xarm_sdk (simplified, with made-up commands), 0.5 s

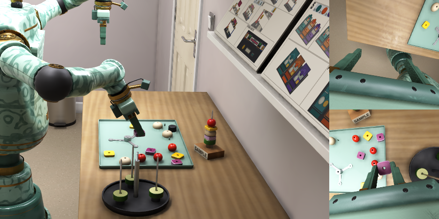R 455 -252 143, 46 8 -89, 18 -98 0, 32. L 348 342 302, 0 0 -100, 0 -100 0, 110. Base. Camera 312 -1795 771, 13 93 -34, 99 -12 5
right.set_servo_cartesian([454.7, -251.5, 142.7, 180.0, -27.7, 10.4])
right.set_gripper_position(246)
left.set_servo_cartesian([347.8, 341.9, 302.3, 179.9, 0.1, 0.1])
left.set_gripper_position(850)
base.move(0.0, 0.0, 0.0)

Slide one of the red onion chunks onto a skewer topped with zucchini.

right.set_servo_cartesian([429.1, -359.5, 179.5, 179.9, -27.5, 8.5])
right.set_gripper_position(170)
left.set_servo_cartesian([347.8, 342.1, 302.3, 180.0, 0.0, 0.1])
base.move(0.1, 0.0, 0.0)
